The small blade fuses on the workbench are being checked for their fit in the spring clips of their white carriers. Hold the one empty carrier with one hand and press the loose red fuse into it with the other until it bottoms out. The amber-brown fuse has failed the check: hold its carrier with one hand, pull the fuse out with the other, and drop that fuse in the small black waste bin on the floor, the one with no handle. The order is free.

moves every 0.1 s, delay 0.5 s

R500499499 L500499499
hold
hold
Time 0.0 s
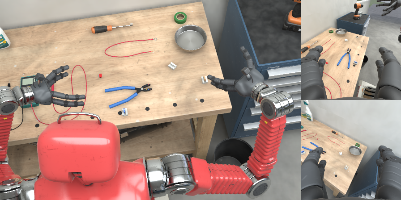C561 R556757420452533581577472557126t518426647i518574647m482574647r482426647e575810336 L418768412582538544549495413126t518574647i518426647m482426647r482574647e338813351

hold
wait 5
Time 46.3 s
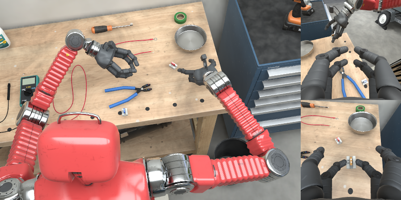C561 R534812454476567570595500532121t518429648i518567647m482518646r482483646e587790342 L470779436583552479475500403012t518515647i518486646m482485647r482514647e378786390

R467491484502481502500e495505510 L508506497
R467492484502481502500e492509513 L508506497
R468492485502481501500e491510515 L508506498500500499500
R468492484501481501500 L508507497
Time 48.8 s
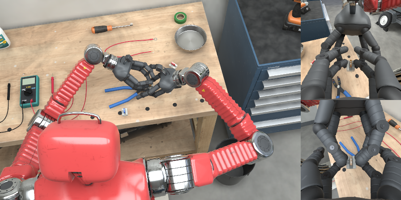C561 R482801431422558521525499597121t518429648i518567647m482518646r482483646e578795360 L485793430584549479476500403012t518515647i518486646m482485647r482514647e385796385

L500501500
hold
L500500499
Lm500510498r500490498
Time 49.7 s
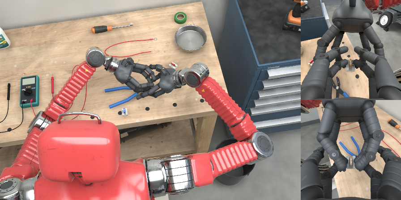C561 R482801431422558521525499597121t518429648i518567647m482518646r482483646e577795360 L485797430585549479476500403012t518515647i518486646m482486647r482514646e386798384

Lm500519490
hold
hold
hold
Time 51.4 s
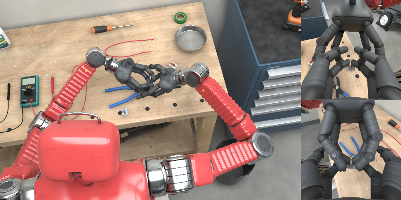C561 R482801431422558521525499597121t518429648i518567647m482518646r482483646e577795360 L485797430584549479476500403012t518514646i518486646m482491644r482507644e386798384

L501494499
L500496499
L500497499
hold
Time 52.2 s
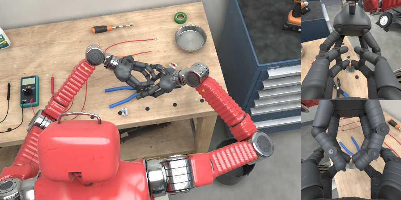C561 R482801431422559521525499597121t518429648i518567647m482518646r482483646e578795360 L486793430584549479476500403012t518514646i518486646m482491644r482507644e386796386

R528503505499511499500 L488480501
R532502510499515499500 L486476502
R531503513498517499500 L485475502
R531505515498519498500 L486477502
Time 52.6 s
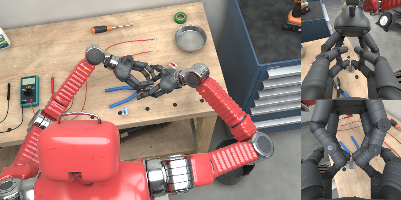C561 R483802431422559521525499597121t518429648i518567647m482518646r482483646e578795359 L485792430584549479476500403012t518514646i518486646m482491644r482507644e386796386

R531505515498520498500e510489484 L489482501
R530505515498519498500 L493487501
R531506516498519498500 L495490501
R531506516498519498500 L496493500
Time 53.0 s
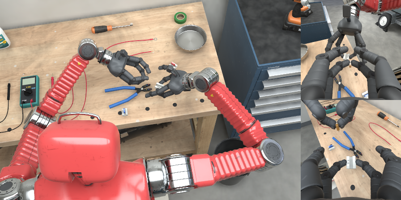C561 R494804434426559532541500591121t518429648i518567647m482518646r482483646e583791351 L480784431584549479476500403012t518514646i518486646m482491644r482507644e383792387

R531506515499520498500 L497494500
R531505515498520498500 L498495499
R530506515498520498500 L499496499
R530506516498519498500
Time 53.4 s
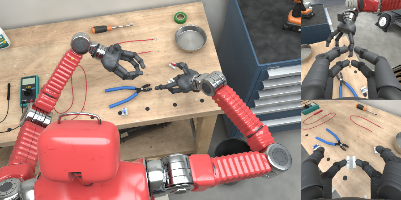C561 R508807440439562549564502577121t518429648i518567647m482518646r482483646e588786345 L476778432584549479476500403012t518514646i518486646m482491644r482507644e380788389

R530506515498519498500 L499498500
R530506516498519498500
R529508515499519498500
R529515515499519498500
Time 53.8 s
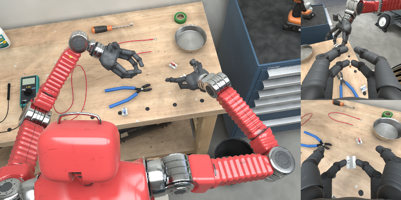C561 R521810447456565562583502556121t518429648i518567647m482518646r482483646e589784341 L475776432584549479476500403012t518514646i518486646m482491644r482507644e380787389

R526522513498517499500
R516527509499510499500e490521501
R506528503500504499500
R500524499
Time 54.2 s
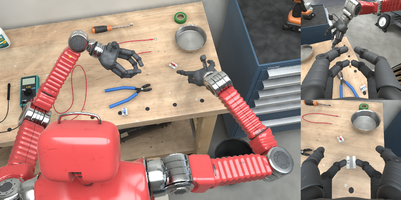C561 R534813454475568569595502532121t518429648i518567647m482518646r482483646e588786342 L474776433584549479476500403012t518514646i518486646m482491644r482507644e380787389

R500517499
R500512499
R500509499
R500506499
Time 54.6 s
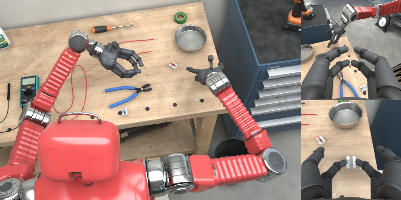C561 R544823458490570571599501514121t518429648i518567647m482518646r482483646e585792343 L474776433584549479476500403012t518514646i518486646m482491644r482507644e380787389

R500503499
R500501499
hold
hold
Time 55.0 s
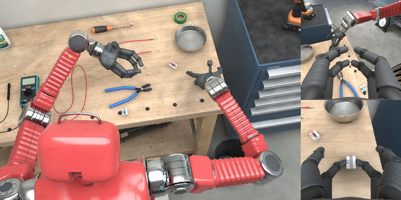C561 R544830458490570571599500513121t518429648i518567647m482518646r482483646e583797342 L474776433584549479476500403012t518514646i518486646m482491644r482507644e380787390

hold
Rt500508500i500488502m500512500r500488500
Rt500526503i500478503m500511499r500489499
Rt500530503i500478503m500511499r500489499
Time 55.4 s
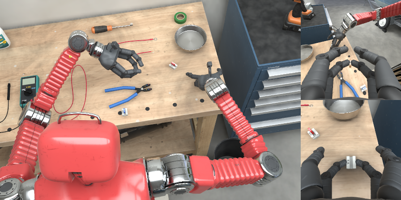C561 R543832458490570571599500513121t518429648i518567647m482518646r482483646e583798341 L474776433584549479476500403012t518514646i518486646m482491644r482507644e380787390

Rt500530500i500478501m500508500r500492500
Rt500522496i500480499m500501501r500499501
Ri500485498m500498501r500502501
Ri500489497r500503501
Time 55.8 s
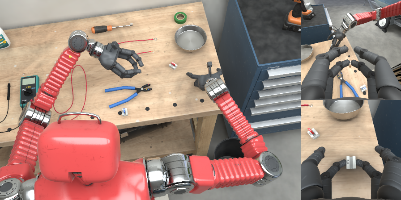C561 R544832458490570571599500513111t518434648i518561648m482520646r482480646e583798341 L474776433584549479476500403012t518514646i518486646m482491644r482507644e380787390

hold
Ri500497499
hold
hold
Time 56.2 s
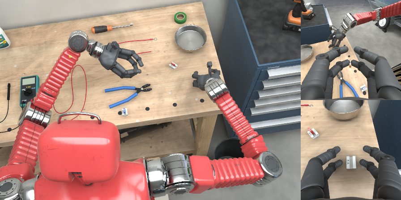C561 R544832458490570571599500513048t518470648i518534649m482529646r482471646e583798341 L474776433584549479476500403012t518514646i518486646m482491644r482507644e380787390

R500496500t500503500i500497500m500498500r500503500 L500499499502500501500
R500492500t500503499i500495499m500496500r500505499 L500500499504501502500
R500488499t500514495i500479493m500481494r500520493 L499501499506502502500
R500485499t500501500i500499500m500499500r500501500 L498502499508503503500
R500479499t500503500i500496500m500496500r500504500 L498502499512504504500
R499474499500500501500t500494503i500509504m500507504r500491504 L498503500515504505500
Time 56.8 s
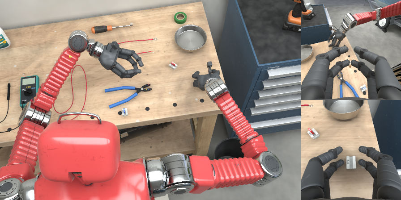C561 R544832458490570571599500513037t518473647i518526647m482527646r482474646e583798341 L474776433584549479476500403012t518514646i518486646m482491644r482507644e380787390

R495470498499499502500i500505502m500504502 L497504500516505505500
R490470497497497503500t500497501i500505501 L496505499517506505500
R485473496495496504500r500498500 L496505499518506506500e496500499
R481476495494495505500 L497505500518505506500
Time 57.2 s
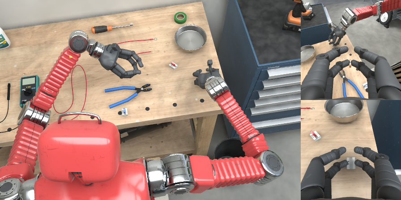C561 R544828458490570571599500513015t518483644i518514643m482516643r482486643e583796342 L474777433582553481473507404012t518514646i518486646m482491644r482507644e379786390

R478478494494494506500 L498505499518506506500
R477481494494494506500 L497505499518506506500
R477483495494494506500 L496505499518506506500
R477484495493493506500e492504516 L496505499518505506500
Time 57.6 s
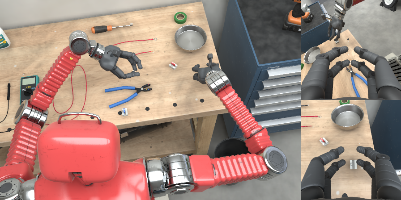C561 R541817458487570570599503515028t518477647i518522647m482522647r482478647e586791345 L472779433578562489466527410012t518514646i518486646m482491644r482507644e376784390

R478485494493493507500 L497505499518505506500
R477485494494494507500 L497506499518506506500
R477486494494494506500 L496506499517506506500
R476485494493494506500 L496506499518506506500
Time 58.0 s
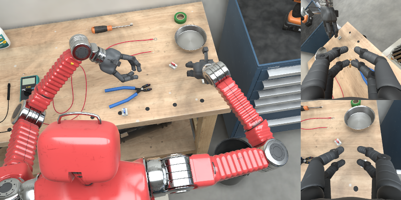C561 R532809456477575562597512522030t518477647i518523647m482523647r482477646e586787351 L471782434572569500456546423012t518514646i518486646m482491644r482507644e374784390

R477485494493494507500 L496506500518506506500
R478485495494494507500 L497506499518506506500
R477486495494494506500 L497505499518505505500e477486498
R477485495494494506500 L497505499518506505500e471471500
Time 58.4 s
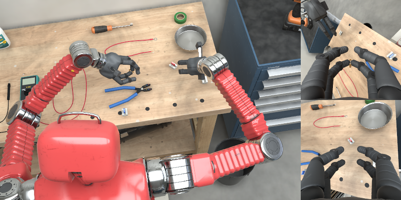C561 R523803454464577553593523529030t518477647i518523647m482523647r482477646e583788357 L469785434567573513446560441012t518514646i518486646m482491644r482507644e370784389

R476486494493494506500 L495505500518506506500e472465500
R477485494493494507500 L496506499518506506500e477470499
R478486494493494506500 L497506498517506506500e483478498
R477486494494494506500 L496506499517506506500e486484497
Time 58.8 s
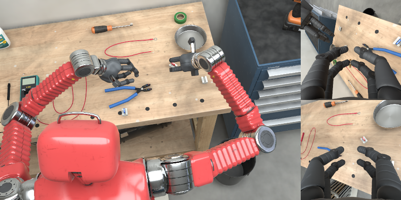C561 R514798452454578543588533533030t518477647i518523647m482523647r482477646e578789365 L468788435564573525438568460012t518514646i518486646m482491644r482507644e366784388

R476485495494494507500 L496506499518506506500e487488496
R476486494493494507500 L496507499518506505500e489493496
R476486494493494506500 L497506499518506506500e492493497
R475487494494494506500 L496506500518505506500e493488498
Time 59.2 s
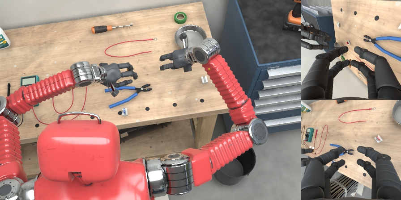C561 R503793450444577532582544537030t518477647i518523647m482523647r482477646e573790373 L466791435561569539431570484012t518514646i518486646m482491644r482507644e355772388

R473488495494494507500 L496506500518505506500e492484498
R472491494494494506500 L496507499518506506500e493485498
R472497495495495505500 L496506499517506505500e495490498
R471503496496496504500 L496506499516505505500e496496498
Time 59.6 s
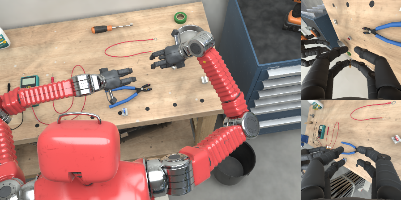C561 R492787448433572518572557539030t518477647i518523647m482523647r482477646e567791380 L465794436560561552425565511012t518514646i518486646m482491644r482507644e350767387

R475508497 L497504499512504504500e498504498
R480511498 L499502499509503503500e497512497
R486510498500500501500 L499501499
R490508499
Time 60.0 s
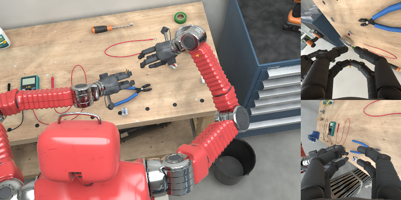C561 R481783446426567506564566540030t518477647i518523647m482523647r482477646e559792386 L463797436560551562422553533012t518514646i518486646m482491644r482507644e347762386

R493505499 L500498500501500500500
R495503499
R497501499
hold
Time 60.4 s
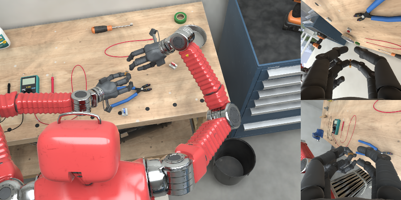C561 R471785445424565501560570539030t518477647i518523647m482523647r482477646e553795389 L462799436562542567422542546012t518514646i518486646m482491644r482507644e345762385

hold
hold
R498500499
R495502499
